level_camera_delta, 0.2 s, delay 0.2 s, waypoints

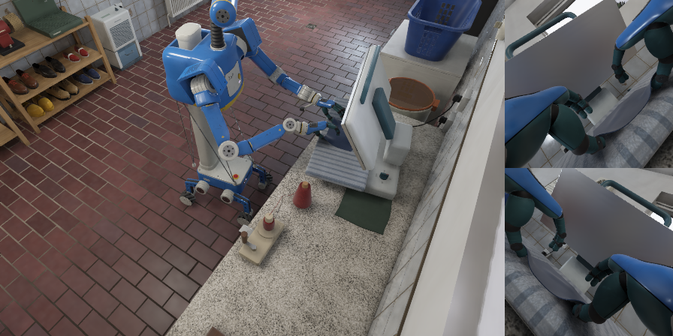R 381 1130 1135, 73 68 -9, 67 -73 -8, 51, tips 15 16 124, 21 83 125, 4 83 126. L 434 1130 1259, 57 68 -46, -53 73 43, 51, tips 15 -16 124, 21 -82 125, 4 -82 125. Base. Camera 1256, -1 77 63, 100 1 0

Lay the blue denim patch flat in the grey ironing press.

R475497511500500499514t500486500i500501500m500500500 L476497511499500499512t500511499i500499500m500499500 B500500500
